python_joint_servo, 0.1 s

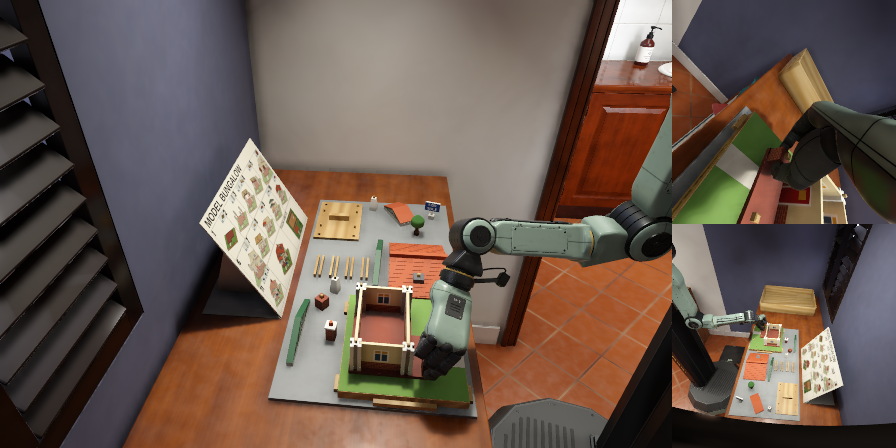R joints -24 -2 100 37 -72 -87, 449 294 64, 33 12 -93, -19 98 6, 9, tips 20 35 148, 21 74 150, 8 54 76, -13 51 68. Torso joints 811. Base. Camera 419 915 809, 27 -78 -57, -95 -32 -1
arm.servo_j([-0.419, -0.037, 1.750, 0.640, -1.255, -1.517])
arm.gripper.move(0.009)
arm.move_thumb(0.020, 0.035, 0.148)
arm.move_index(0.021, 0.074, 0.150)
arm.move_middle(0.008, 0.054, 0.076)
arm.move_ring(-0.013, 0.051, 0.068)
torso.move(0.811)
base.move(0.000, 0.000, 0.000)

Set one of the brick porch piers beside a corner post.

arm.servo_j([-0.417, -0.037, 1.753, 0.640, -1.258, -1.516])
arm.gripper.move(0.010)
